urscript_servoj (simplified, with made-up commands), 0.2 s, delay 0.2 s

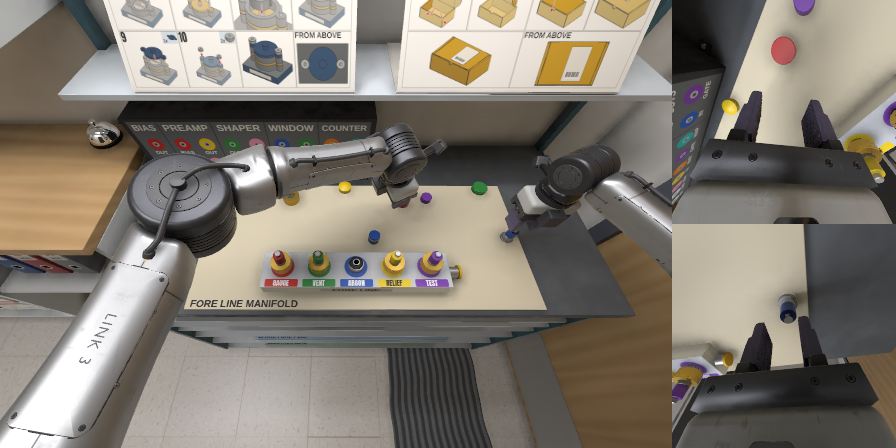R joints 69 60 -70 88 80 -91 27, 547 -426 87, 0 0 -100, -1 -100 0, 35. L joints 93 -4 -104 64 86 -64 1, 613 -135 118, 28 -17 -94, -91 -36 -21, 51. Torso joints 290. Base. Head 0 59. Camera 228 0 604, 52 0 -85, 0 -100 0
right: servoj([1.1991, 1.0466, -1.2233, 1.5420, 1.3879, -1.5874, 0.4737])
right: rq_move(160)
left: servoj([1.6213, -0.0728, -1.8072, 1.1195, 1.5023, -1.1157, 0.0167])
left: rq_move(116)
set_torso([0.290])
set_base([0.000, 0.000, 0.0000])
set_head([0.0013, 1.0240])

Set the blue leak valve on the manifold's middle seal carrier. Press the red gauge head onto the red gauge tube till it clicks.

right: servoj([1.1954, 1.0424, -1.2256, 1.5254, 1.3829, -1.5823, 0.4473])
left: servoj([1.5042, -0.2343, -1.8152, 0.7919, 1.4547, -1.0049, 0.5496])
set_torso([0.289])
set_head([0.0003, 1.0238])
